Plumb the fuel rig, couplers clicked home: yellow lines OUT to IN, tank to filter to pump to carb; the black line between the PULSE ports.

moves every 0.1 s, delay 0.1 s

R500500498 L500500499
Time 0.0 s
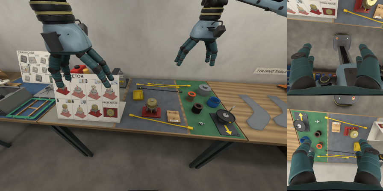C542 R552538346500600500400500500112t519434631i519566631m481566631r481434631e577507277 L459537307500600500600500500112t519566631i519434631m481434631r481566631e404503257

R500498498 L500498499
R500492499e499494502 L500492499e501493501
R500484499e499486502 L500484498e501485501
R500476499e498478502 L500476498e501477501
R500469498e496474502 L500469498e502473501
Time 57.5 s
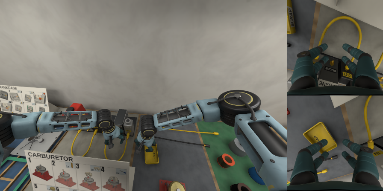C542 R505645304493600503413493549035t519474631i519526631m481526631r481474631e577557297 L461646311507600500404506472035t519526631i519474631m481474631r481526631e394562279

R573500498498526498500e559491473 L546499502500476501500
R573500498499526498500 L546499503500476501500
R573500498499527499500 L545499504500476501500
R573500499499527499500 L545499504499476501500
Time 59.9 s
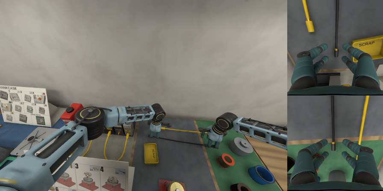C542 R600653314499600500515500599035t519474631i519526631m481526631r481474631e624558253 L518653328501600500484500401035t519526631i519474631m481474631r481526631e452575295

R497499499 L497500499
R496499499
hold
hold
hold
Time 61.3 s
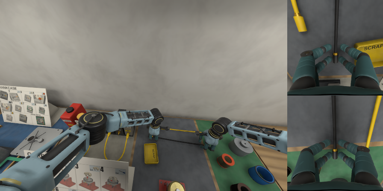C542 R598663313499600500516501599022t519480630i519518630m481518630r481482630e623561257 L517663327501600500484500401023t519521630i519482630m481481630r481519630e453580293

L499503499
hold
hold
Rt500504500i500496500m500496500r500504500 Lt500496500i500505500m500505500r500495500
hold
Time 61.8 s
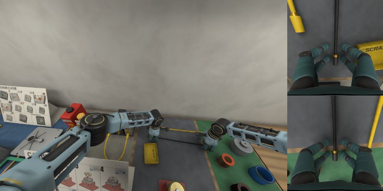C542 R598664313499600500517500599028t519478631i519522631m481522631r481478631e622562258 L517665327501600500484500401029t519523631i519478631m481478631r481522631e454581292

Rr500504500 Lt500496500i500505500m500506500r500495500
Rt500504500i500496500m500496500r500504500 Lt500496500i500505500m500505500r500495500
Rt500504500i500496500m500496500r500504500 Lt500496500i500505500m500505500r500495500
Ri500496500r500504500 Lt500496500i500505500m500505500r500495500
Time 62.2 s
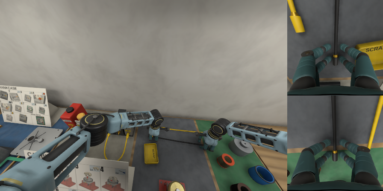C542 R598664313499600500516500599019t519482631i519518631m481518631r481482631e622562258 L517665327501600500484500401019t519518631i519483631m481483631r481517631e454581292

Rt500504500i500496500m500496500r500504500 Lt500496500i500505500m500503500r500499500
Rt500504500i500496500m500496500r500504500 Lt500496500i500505500m500500499
Ri500496500m500501500r500499500 Lt500496500i500505500m500500499r500500499
Rt500504500i500496500 Lt500496500i500505500
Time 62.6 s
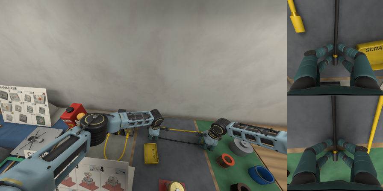C542 R598664313499600500516500599011t519487631i519514631m481515631r481485631e622562258 L517664327501600500484500401009t519514631i519488631m481485632r481516632e454581292

Rt500504501i500496501m500501500 Lt500496501i500505500
Rt500504500i500496500 Lt500495500i500506500
Rt500505500i500495500 Lt500494499i500507499
Rt500506499i500494499 Lt500490495i500514493m500512496r500489496
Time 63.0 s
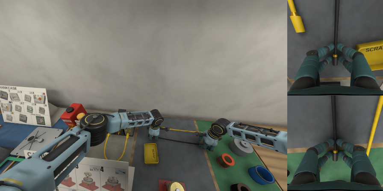C542 R598664313499600500516500599004t519491632i519511632m481516631r481484631e622562258 L517664327501600500484500401004t519511632i519490633m481484631r481516631e454581292

Rt500507499i500493499 Lt500474484i500537474m500535479r500465480
Rt500510496i500486494m500488496r500512496 Lt500462470i500549449m500548457r500452458
Rt500526484i500463474m500464479r500535479 Lt500459465i500551440m500550448r500450449
Rt500537469i500450449m500451457r500548457 Lm500549449
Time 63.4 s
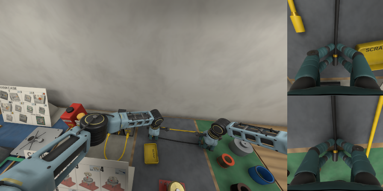C542 R598664313499600500516500599002t519492633i519510633m481515631r481485631e622562258 L517665327501600500484500401003t519510632i519491632m481488630r481513630e454581292

Rt500540464i500448440m500450449r500549449
Rt500540465i500449443m500451451r500548452
Rt500537469i500451449m500454457r500545458
Rt500535473i500453456m500456463r500543464
Rt500532477i500456462m500460469r500540470
Rt500529480i500459468m500463474r500536475
Rt500526484i500463474m500468480r500531480
Rt500522487i500468480m500473485r500527485
Rt500518490i500473485m500478489r500521489
Rt500515493i500479489m500484493r500515493
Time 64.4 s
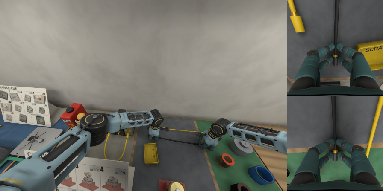C542 R598664313499600500516500599001t519492632i519510632m481513630r481488630e622562258 L517665327501600500484500401002t519510632i519492632m481488630r481513630e454581292

Rt500510495i500485493m500490496r500509496
Rt500509496i500488495m500493497r500507498
hold
Ri500487495m500491497
Rt500510496i500486494m500490497r500510497
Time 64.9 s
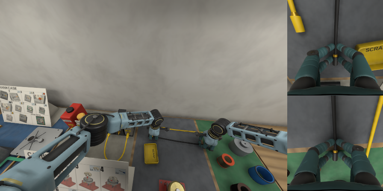C542 R598664313499600500516500599002t519492632i519510632m481514631r481487631e622562258 L517665327501600500484500401002t519510632i519492632m481488630r481513630e454581292

Rt500511495i500485493m500489496r500511496
Rt500512495i500483492m500487495r500512495
Rr500512495
Rt500505497i500491495m500493497r500506497
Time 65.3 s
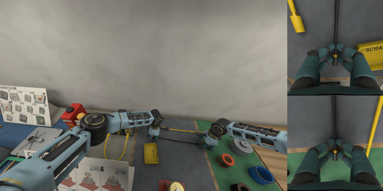C542 R598664314499600500517500599002t519492632i519510632m481514631r481487631e622562258 L517665327501600500484500401002t519510632i519492632m481488630r481513630e454581293

Rt500492498i500505498m500504499r500495499
Rt500483499i500515499m500511500r500488500
Rt500482500i500517500m500512501r500487501
Rt500488500m500510501
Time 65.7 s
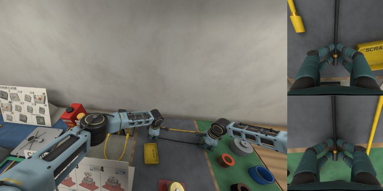C542 R598664313499600500516500599012t519485631i519514631m481517630r481483630e622562258 L517664327501600500484500401002t519510632i519492632m481488630r481513630e454581292

Ri500506500m500505501r500495501
Rt500499500m500502500r500499500
hold
hold
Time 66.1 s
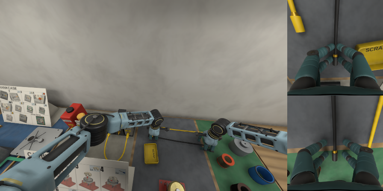C542 R598664313499600500516500599036t519474631i519526631m481526631r481474631e622562258 L517664327501600500484500401002t519510632i519492632m481488630r481513630e454581292

R499498499
hold
R499497499
R499497499
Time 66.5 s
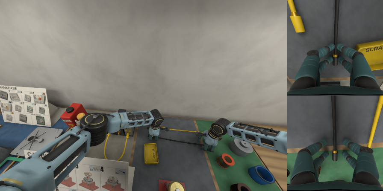C542 R598664313499600500516500599036t519474631i519526631m481526631r481474631e622561258 L517664327501600500484500401002t519510632i519492632m481488630r481513630e454581292

R499496499
R499494499
R499491499
R499489499e501494499
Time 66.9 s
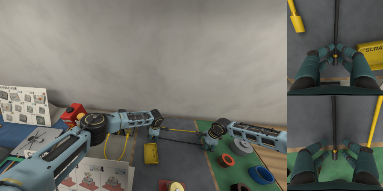C542 R598663313499600500516500599036t519474631i519526631m481526631r481474631e622561257 L517665327501600500484500401002t519510632i519492632m481488630r481513630e454581292

R499488499
R499489499
R499490498
R499492498
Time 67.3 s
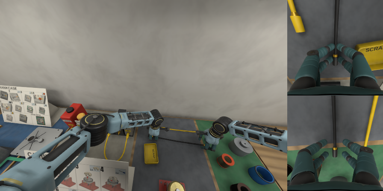C542 R598660313499600500517500599036t519474631i519526631m481526631r481474631e623560256 L517665327501600500484500401002t519510632i519492632m481488630r481513630e454581292

R499494499
hold
hold
hold
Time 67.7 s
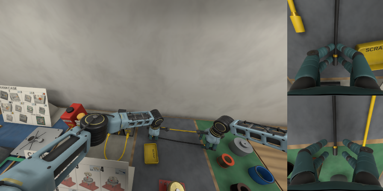C542 R598658313499600500516500599036t519474631i519526631m481526631r481474631e623559256 L517665327501600500484500401002t519510632i519492632m481488630r481513630e454581292

R499503499t500504500i500497500m500496500r500503500
R499508499500501500500t500509498i500486497m500486497r500513497
R499513499t500503500i500497500m500497500r500503500
R500516499t500511496i500482494m500482494r500518494
R499514499t500498501i500504501m500504501r500496501
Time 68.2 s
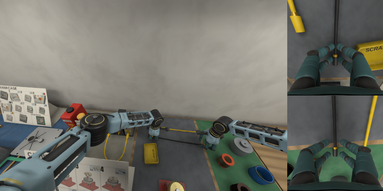C542 R598660313499600500517500599024t519479630i519520630m481520630r481480630e623560257 L517665327501600500484500401002t519510632i519492632m481488630r481513630e454581292

R499510499
hold
hold
hold
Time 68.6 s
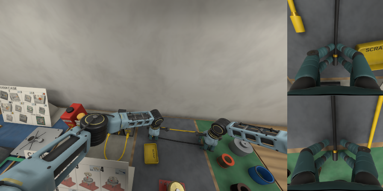C542 R598664313499600500517500598026t519478631i519520631m481521631r481479630e622561258 L517665327501600500484500401002t519510632i519492632m481488630r481513630e454581292

Rt500505500i500495500m500495500r500504500
Ri500495500m500495500
Rt500505500i500495500m500495500
Rt500505500i500495500m500495500r500504500
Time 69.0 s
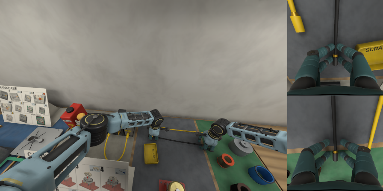C542 R598665313499600500517500598021t519481631i519519631m481519631r481480631e622561258 L517665327501600500484500401002t519510632i519492632m481488630r481513630e454581292

Rt500505500i500495500m500495500r500504500
Rt500505500i500495500m500495500r500504500
Rt500505500i500495500m500495500r500504500
Rt500505500i500495500m500501500r500499500
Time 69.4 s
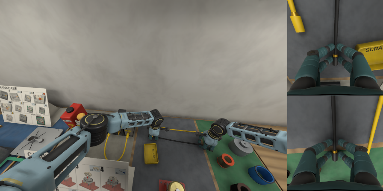C542 R598665313499600500517500598010t519487631i519514631m481514631r481484631e622561258 L517665327501600500484500401002t519510632i519492632m481488630r481513630e454581292

Rt500505500i500495500m500501500r500499500
Rt500505500i500495500
Rt500506500i500494500
Rt500507499i500493499
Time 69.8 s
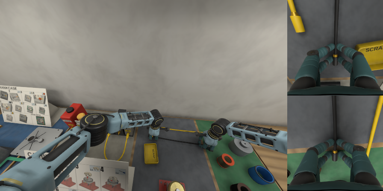C542 R598665313499600500517500598004t519491632i519511632m481515632r481483631e622561258 L517665327501600500484500401002t519510632i519492632m481488630r481513630e454581292

Rt500504498i500495498m500497499r500502499
Rt500521488i500471483m500472486r500527487
Rt500534475i500454460m500455465r500545467
Rt500542463i500448440m500449447r500551449
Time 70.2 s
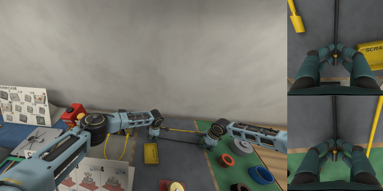C542 R598665313499600500517500598002t519491633i519510632m481513631r481485630e622561258 L517665327501600500484500401002t519510632i519492632m481488630r481513630e454581292

hold
hold
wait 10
R499495499 L499496499
R497490499 L498490499500501500500
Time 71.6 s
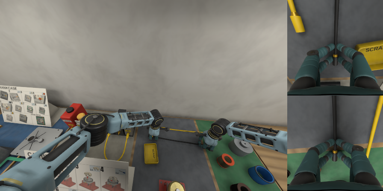C542 R598665313499600500517500598001t519492632i519509632m481512631r481487630e622561258 L517665327501600500484500401002t519510632i519492632m481488630r481513630e454581292

R491480499501497500500 L495480499500504500500
R483471499501494500500 L491471498500507500500e486483510
R471462500501490499500 L485462498501512500500
R460455501501486500500 L480455498501516500500
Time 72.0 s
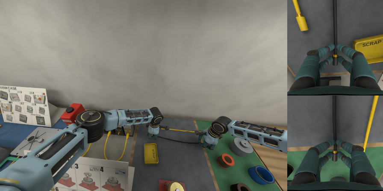C542 R595658313499600501514499599001t519492632i519509632m481512631r481487630e623560256 L516658327501600500480500402002t519510632i519492632m481488630r481513630e451578294

R451451502501483500500e498487508 L475452498501520501500
R446450502500480500500 L472451499501523501500
R443451503501479500500 L471451499501524501500
R442452503501479500500 L470451499501525500500
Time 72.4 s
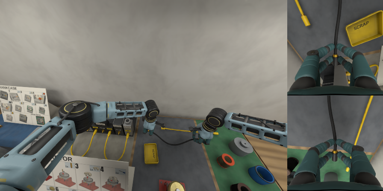C542 R580643314499600502495498600001t519492632i519509632m481512631r481487630e623556257 L509643327501600502459502409002t519510632i519492632m481488630r481513630e441570297

R441452502501479500500 L469452499501525500500
R441452502501479500500 L469452499501525500500e466473498
R441453502501479501500e478479533 L468452500501525501500e467473497
R442454502501479501500e477479532 L469452500501524501500e468474495
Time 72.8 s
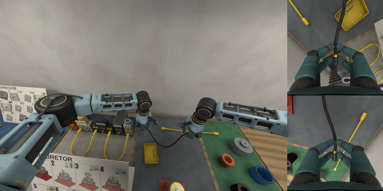C542 R562628315499600503472497596001t519492632i519509632m481512631r481487630e619552265 L499628327502600503436504423002t519510632i519492632m481488630r481513630e429562297

R446456502500480501500e473480532 L471456500501523500500e471478494
R452461502500482501500e476483527 L473461500501520500500
R462470501500487501500 L479470500500516500500
R474479500500491501500 L485478499500511500500
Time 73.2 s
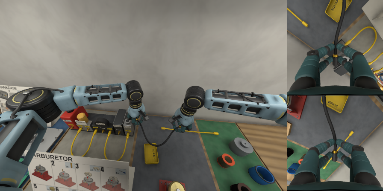C542 R545614316497600503452496588001t519492632i519509632m481512631r481487630e612545275 L491615327503600505419505441002t519510632i519492632m481488630r481513630e420554295

R485488499
L497493499500503501500
L499497499
hold
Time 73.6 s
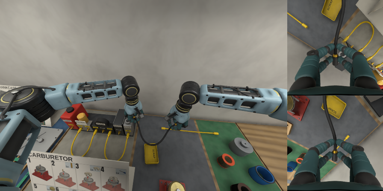C542 R540610316497600503447496585001t519492632i519509632m481512631r481487630e608543278 L488611327503600504415504447002t519510632i519492632m481488630r481513630e416551294

hold
R499499499
hold
B500501505
B498504519
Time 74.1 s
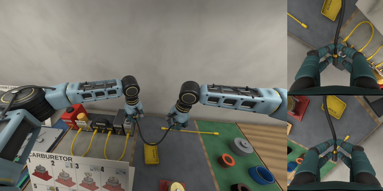C542 R540610316497600503447496585001t519492632i519509632m481512631r481487630e608543278 L488611327502600504415504448002t519510632i519492632m481488630r481513630e417551294

B495507537
B493510551
B493511556
B493510551
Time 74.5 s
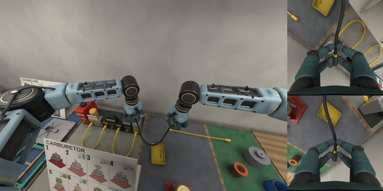C542 R540610316496600502447496585001t519492632i519509632m481512631r481487630e609543276 L487611327502600504415504447002t519510632i519492632m481488630r481513630e418551296

B495507538
L503500499500500500500 B498503519
hold
hold
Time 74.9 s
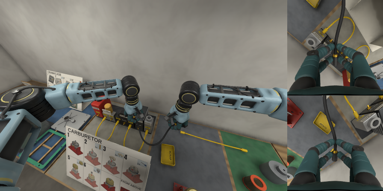C542 R541610317497600503447496585001t519492632i519509632m481512631r481487630e609543279 L488611327503600504415505448002t519510632i519492632m481488630r481513630e418551294

hold
hold
hold
L498499498
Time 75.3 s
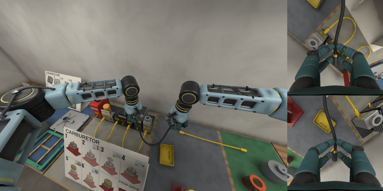C542 R540610316496600502447496585001t519492632i519509632m481512631r481487630e608543278 L488611327502600504415504448002t519510632i519492632m481488630r481513630e416551294

hold
hold
hold
hold
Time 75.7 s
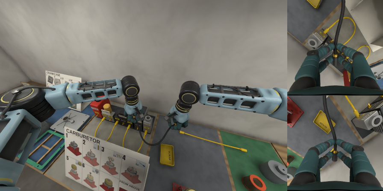C542 R540610316497600503447496585001t519492632i519509632m481512631r481487630e608543278 L488611327502600504415504448002t519510632i519492632m481488630r481513630e416551294

hold
R494501499500498500500 L496502499500502500500
R488505500500496500500 L493505499500504500500
R477511501501492500500 L487511500501509500500
R466517502501488501500 L481517500501514499500
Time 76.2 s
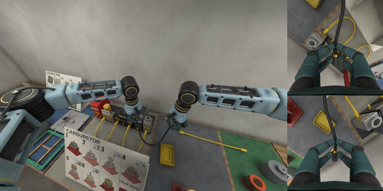C542 R539611317497600502446496584001t519492632i519509632m481512631r481487630e607543279 L487611327502600504414504449002t519510632i519492632m481488630r481513630e416552294

R454523503501484501500 L474523501501519499500
R445527504501481501500 L469527501501522499500
R439529504501479501500e451514532 L467529502501524499500
R438531504501478501500e445515530 L466531502501525499500
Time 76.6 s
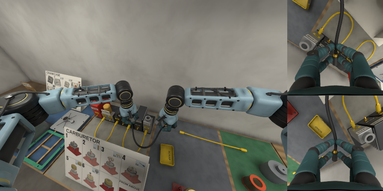C542 R526617318496600502433495575001t519492632i519509632m481512631r481487630e597546287 L480618328504600505406505465002t519510632i519492632m481488630r481513630e410555291

R438532504502478502500e446518525 L466531502501526499500
R440533505502478502500e444522521 L466533502502526499500
R442536505502478502500e445525516 L468537502502526499500e487508490
R446540505501478502500e446528511 L469541503501525499500e486514488
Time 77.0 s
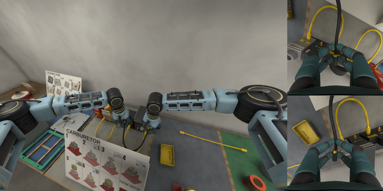C542 R507628319494600502418494557001t519492632i519509632m481512631r481487630e580551296 L470628329507600504401507493002t519510632i519492632m481488630r481513630e403559286

R451544504501479502500e450530506 L472545503501524499500e491516491
R458546503501481502500e453532502 L476548502501521499500
R468544502501485502500e464529498 L482545502501517499500
R478540501501489502500 L487541501501512500500
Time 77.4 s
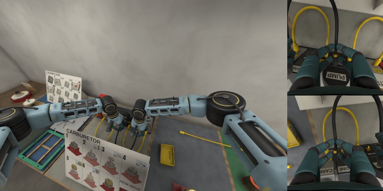C542 R491641321493600500407493536001t519492632i519509632m481512631r481487630e564560298 L461642330509600503402509519002t519510632i519492632m481488630r481513630e399563282

R488531501501493502500 L493531500501508500500
R496521500 L498521499
R500512500 L500511499
hold
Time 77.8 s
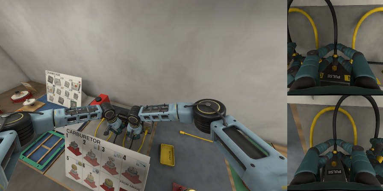C542 R485652322491600500404492527001t519492632i519509632m481512631r481487630e556567297 L457653330510599502405509530002t519510632i519492632m481488630r481513630e400568282

R501502499501500500500
hold
hold
hold
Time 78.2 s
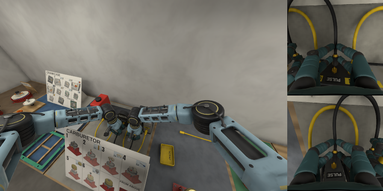C542 R485654322491600500404491526001t519492632i519509632m481512631r481487630e556568297 L457655330510599503405509531002t519510632i519492632m481488630r481513630e400568282

hold
hold
R503499499 L503499498
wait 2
L502499499
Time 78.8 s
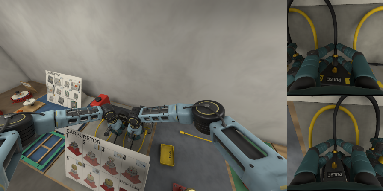C542 R485654322491600501404491526001t519492632i519509632m481512631r481487630e556568297 L458655330510599503405509531002t519510632i519492632m481488630r481513630e400568282

hold
hold
R502499500 L502499502
R503499503 L503499506
R504499506 L504498509
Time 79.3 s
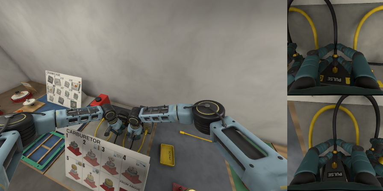C542 R486654322491600501404491526001t519492632i519509632m481512631r481487630e556568297 L458655331510599503405509531002t519510632i519492632m481488630r481513630e400569282

R505500510 L506499511
R506500513 L506499513
R506501514 L506500514
R507501515 L507500515
